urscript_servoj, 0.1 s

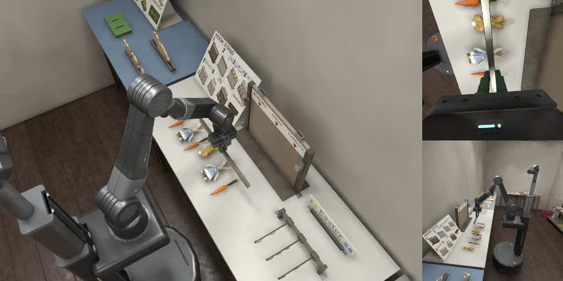R joints -18 40 91 0 49 -73, 534 86 188, 0 0 -100, 100 2 0, 13. Torso joints 505. Base. Camera 141 -625 1456, 24 51 -83, 87 -49 -4
servoj([-0.3142, 0.6994, 1.5903, 0.0043, 0.8526, -1.2748])
rq_move(226)
set_torso([0.505])
set_base([0.000, 0.000, 0.0000])

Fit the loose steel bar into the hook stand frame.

servoj([-0.2586, 0.7092, 1.4490, 0.0023, 0.9832, -1.3248])
rq_move(255)
